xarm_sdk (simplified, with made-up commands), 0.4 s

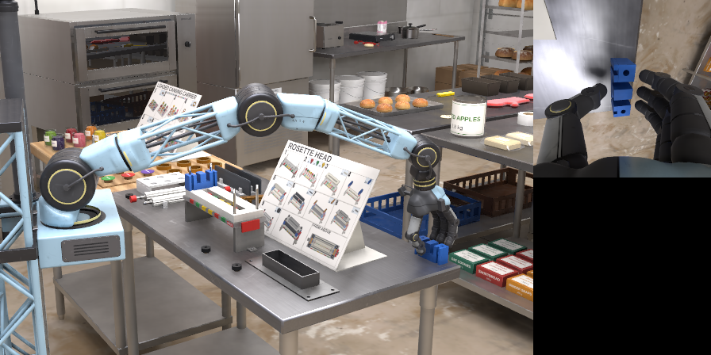R 1025 -102 50, 20 6 -98, 94 27 21, 51, tips 0 -38 176, 30 36 178, 0 36 178, -30 36 178. Base. Camera 20 -1886 841, 27 92 -29, 96 -28 0
arm.set_servo_cartesian([1025.2, -101.5, 49.6, 167.9, 0.0, 106.3])
arm.set_gripper_position(286)
arm.move_thumb(0.0, -38.3, 175.9)
arm.move_index(30.3, 36.1, 178.4)
arm.move_middle(0.0, 36.1, 178.1)
arm.move_ring(-30.3, 36.4, 177.9)
base.move(0.0, 0.0, 0.0)

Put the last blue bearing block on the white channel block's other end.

arm.set_servo_cartesian([1025.2, -101.5, 49.7, 167.9, 0.1, 106.3])
arm.set_gripper_position(129)
arm.move_thumb(0.0, -22.8, 176.0)
arm.move_index(30.3, 19.6, 178.4)
arm.move_middle(0.0, 20.2, 178.1)
arm.move_ring(-30.3, 20.7, 177.9)
